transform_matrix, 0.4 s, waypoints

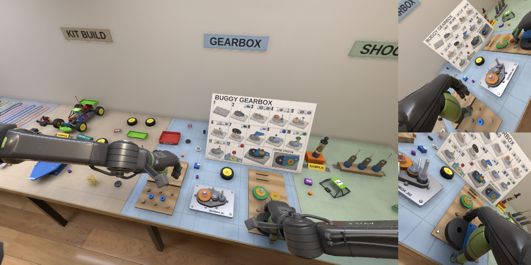R 389 -164 23, 0 -5 -100, 100 0 0, 84, tips 15 -3 125, 23 96 126, 6 97 126, -10 40 66, -21 39 59. L 417 181 135, 1 -1 -100, -91 43 -1, 24, tips 15 -28 124, 24 -66 126, 7 -66 126, -10 -40 66, -21 -39 59. Base. Camera 106 18 628, 74 16 -65, 21 -98 0
right matrix: 0.004 1.000 0.000 0.389 0.999 -0.004 -0.050 -0.164 -0.050 0.000 -0.999 0.023; gripper: 0.084; thumb: 0.015 -0.003 0.125; index: 0.023 0.096 0.126; middle: 0.006 0.097 0.126; ring: -0.010 0.040 0.066; little: -0.021 0.039 0.059
left matrix: -0.425 -0.905 0.006 0.417 -0.905 0.425 -0.015 0.181 0.011 -0.012 -1.000 0.135; gripper: 0.024; thumb: 0.015 -0.028 0.124; index: 0.024 -0.066 0.126; middle: 0.007 -0.066 0.126; ring: -0.010 -0.040 0.066; little: -0.021 -0.039 0.059
base: 0.000 0.000 0.000

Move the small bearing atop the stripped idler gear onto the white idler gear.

right matrix: 0.004 1.000 0.000 0.389 0.999 -0.004 -0.051 -0.164 -0.051 0.000 -0.999 0.083; gripper: 0.085; ring: -0.010 0.040 0.065
left matrix: -0.425 -0.905 0.006 0.417 -0.905 0.425 -0.015 0.181 0.011 -0.012 -1.000 0.134; gripper: 0.022; ring: -0.010 -0.041 0.066; little: -0.021 -0.039 0.060
